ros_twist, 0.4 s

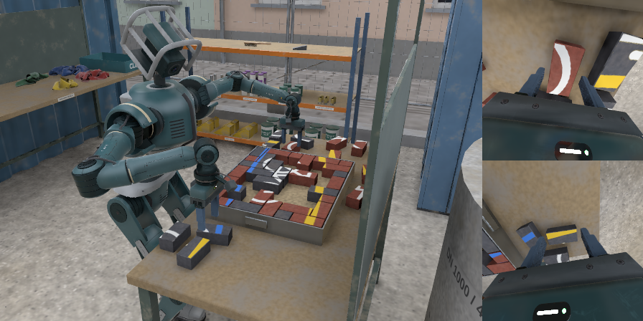R 407 -360 170, 0 0 -100, 0 -100 0, 68. L 365 554 61, 0 0 -100, -99 14 0, 68. Base. Camera 907 -1246 811, -37 83 -41, 91 41 0

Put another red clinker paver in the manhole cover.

right_twist: {linear: {x: 0.000, y: 0.000, z: 0.000}, angular: {x: 0.00, y: 0.00, z: 0.00}}
right_gripper: {position: 0.068}
left_twist: {linear: {x: 0.001, y: 0.000, z: -0.016}, angular: {x: 0.00, y: 0.00, z: 0.00}}
left_gripper: {position: 0.068}
cmd_vel: {linear: {x: 0.000, y: 0.000}, angular: {z: 0.000}}
